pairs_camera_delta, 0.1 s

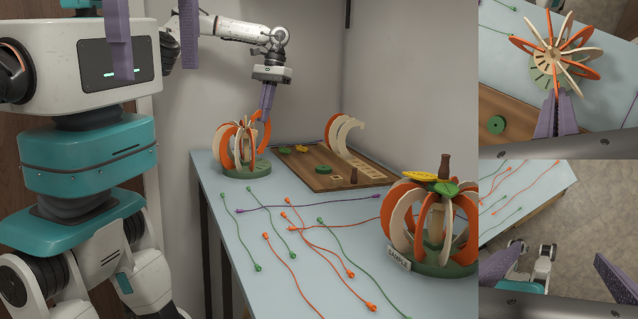R -105 -125 580, 2 95 30, -48 28 -84, 128. L 74 -132 1398, -20 98 9, -69 -21 69, 3. Base. Camera 459, -2 -95 -30

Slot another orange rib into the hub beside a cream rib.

R: position x=+0 y=+0 z=+0 | L: position x=-1 y=+1 z=-1 rotation rx=-0.3 ry=+1.2 rz=+0.3 grip=-3 | base forward=+0 left=+0 turn_left=+0.0
